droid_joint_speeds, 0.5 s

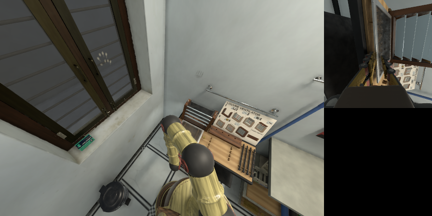R joints -35 55 46 102 51 -82 -71, 497 68 40, 87 -33 -38, 35 -14 93, 20. Torso joints 397. Base. Camera 53 213 1053, 62 14 -77, 22 -97 0

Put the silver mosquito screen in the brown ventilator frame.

[-0.03, 0.11, 0.03, -0.12, 0.09, -0.20, 0.01, 0.85, 0.000, 0.000, 0.000, 0.000]
